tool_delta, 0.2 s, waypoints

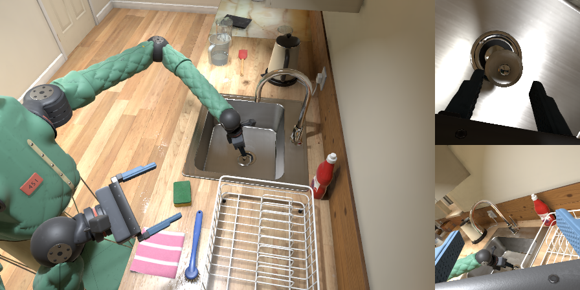R -120 525 322, 84 7 54, 48 37 -79, 110. L 110 1033 865, 32 95 3, 10 0 -100, 55. Camera 1130, -1 76 65, 100 1 0

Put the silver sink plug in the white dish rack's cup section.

R500500500500500500500 L497499509500500500487
